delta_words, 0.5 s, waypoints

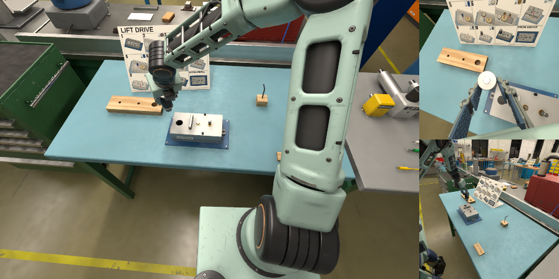R -171 517 523, -20 88 43, 91 0 42, 44. Base. Camera 693, 0 84 54, 100 0 0

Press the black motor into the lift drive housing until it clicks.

R right 47 down 17 near 49 cw 1 close 10 B500500500
